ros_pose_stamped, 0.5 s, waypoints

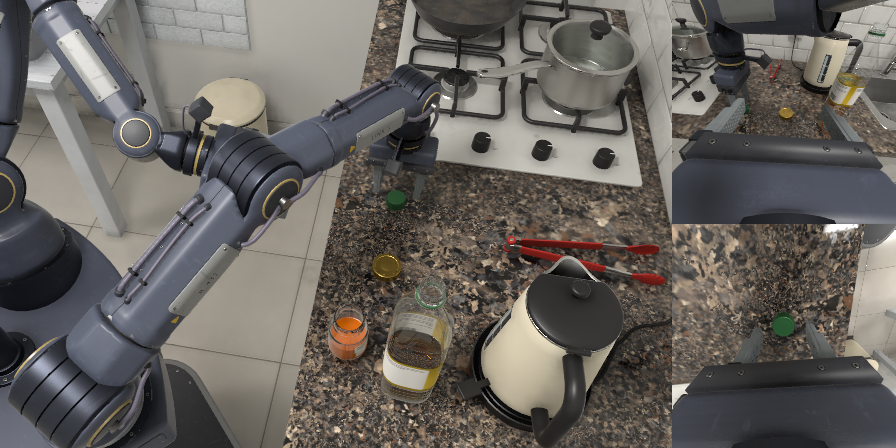R 664 -98 44, 0 0 -100, -67 75 0, 62. L 448 -76 186, 70 -66 -26, -69 -73 0, 110. Camera 157 -594 869, 36 48 -80, 81 -58 2
right_pose: {position: {x: 0.6643, y: -0.0978, z: 0.0442}, orientation: {x: 0.357, y: -0.934, z: 0.000, w: 0.001}}
right_gripper: {position: 0.0619}
left_pose: {position: {x: 0.4484, y: -0.0757, z: 0.1859}, orientation: {x: 0.738, y: -0.292, z: 0.566, w: 0.224}}
left_gripper: {position: 0.1100}

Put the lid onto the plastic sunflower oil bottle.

right_pose: {position: {x: 0.6645, y: -0.0983, z: 0.0137}, orientation: {x: 0.357, y: -0.934, z: 0.000, w: 0.000}}
left_pose: {position: {x: 0.4480, y: -0.0758, z: 0.1863}, orientation: {x: 0.738, y: -0.293, z: 0.566, w: 0.224}}
